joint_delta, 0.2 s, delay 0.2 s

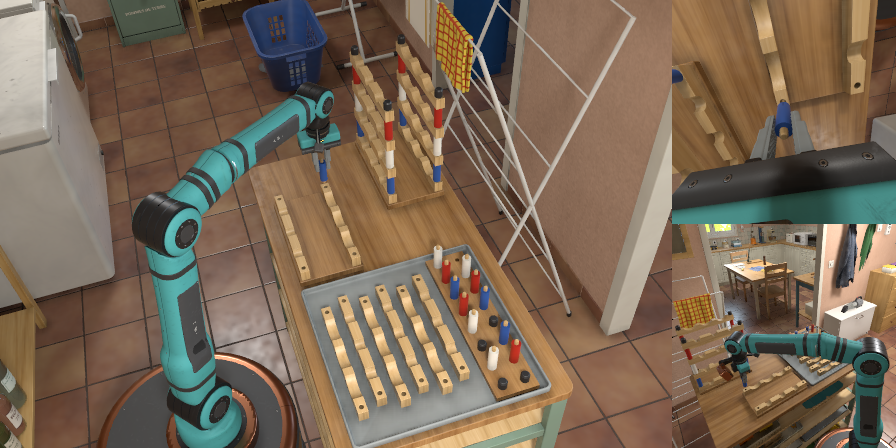R joints -58 4 94 0 82 -51, 394 542 975, 0 0 -100, -95 -32 0, 21. Base. Camera 610 -987 2300, -9 70 -71, 100 4 -8

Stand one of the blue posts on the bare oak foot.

R501500522501472499479 B500500500
